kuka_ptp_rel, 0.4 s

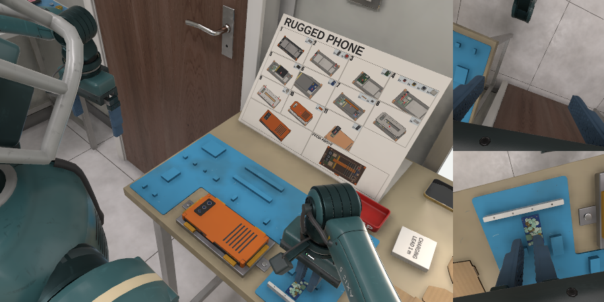R joints 88 70 -85 122 -89 93 -128, 374 -287 873, 0 0 -100, -1 100 0, 14. L joints 132 63 -108 132 117 -93 77, 305 231 982, 0 1 -100, -18 98 1, 110. Torso joints 291. Base. Camera 15 -400 1495, 55 49 -68, 68 -73 3

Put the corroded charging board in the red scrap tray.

R: PTP_REL {A1 -1.48, A2 -0.13, A3 -0.73, A4 -0.03, A5 -1.59, A6 -1.53, A7 -1.09}
